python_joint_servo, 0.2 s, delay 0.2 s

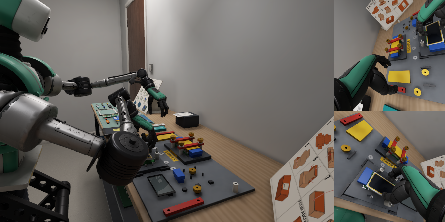R joints 66 19 -70 113 33 -108 77, 431 15 74, -12 -6 -99, 99 -8 -12, 40, tips 15 19 125, 24 74 126, 6 76 125, -10 40 66, -21 39 59. L joints 77 53 -60 82 98 -71 -36, 579 228 147, 1 -1 -100, -50 87 -1, 65, tips 15 -7 124, 24 -87 125, 6 -87 125, -10 -40 66, -21 -39 60. Torso joints 251. Base. Camera 212 -714 400, 40 89 -23, 91 -41 1
right.servo_j([1.147, 0.337, -1.226, 1.969, 0.579, -1.891, 1.351])
right.gripper.move(0.040)
right.move_thumb(0.015, 0.019, 0.125)
right.move_index(0.024, 0.074, 0.126)
right.move_middle(0.006, 0.076, 0.125)
right.move_ring(-0.010, 0.040, 0.066)
right.move_little(-0.021, 0.039, 0.059)
left.servo_j([1.350, 0.920, -1.048, 1.439, 1.710, -1.243, -0.636])
left.gripper.move(0.065)
left.move_thumb(0.015, -0.007, 0.124)
left.move_index(0.024, -0.087, 0.125)
left.move_middle(0.006, -0.087, 0.125)
left.move_ring(-0.010, -0.040, 0.066)
left.move_little(-0.021, -0.039, 0.060)
torso.move(0.251)
base.move(0.000, 0.000, 0.000)

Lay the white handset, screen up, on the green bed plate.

right.servo_j([1.144, 0.333, -1.229, 1.959, 0.578, -1.894, 1.353])
right.gripper.move(0.061)
right.move_thumb(0.015, 0.009, 0.125)
right.move_index(0.024, 0.084, 0.125)
right.move_middle(0.006, 0.085, 0.125)
left.move_thumb(0.015, -0.006, 0.125)
left.move_ring(-0.010, -0.040, 0.065)
